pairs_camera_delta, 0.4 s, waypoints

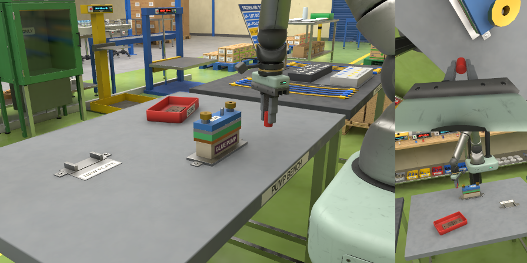R 195 -39 1030, 2 95 32, -42 -29 86, 23. Base. Camera 383, -1 -95 -32

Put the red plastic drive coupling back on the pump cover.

position x=-83 y=-60 z=-36 rotation rx=-0.2 ry=-6.7 rz=-2.1 grip=-23 | base forward=+0 left=+0 turn_left=+0.0
